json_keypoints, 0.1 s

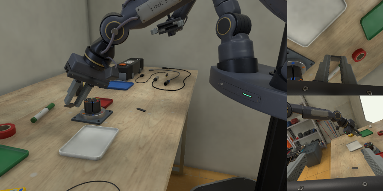R 325 -310 281, 57 82 -7, 77 -56 -30, 110. L 726 26 107, 50 -18 -85, 85 28 44, 19. Camera 712 614 319, -28 -90 -33, -95 30 1
{"right": {"points": [256.3, -407.9, 289.5, 274.5, -273.0, 300.4, 374.9, -346.2, 262.0]}, "left": {"points": [666.3, 47.5, 209.1, 742.4, 31.2, 115.7, 709.3, 20.4, 98.6]}}

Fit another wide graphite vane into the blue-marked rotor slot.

{"right": {"points": [256.3, -407.7, 289.7, 274.6, -272.9, 300.4, 374.9, -346.2, 262.2]}, "left": {"points": [659.3, 38.3, 215.5, 734.6, 20.2, 122.4, 705.8, 15.9, 105.9]}}
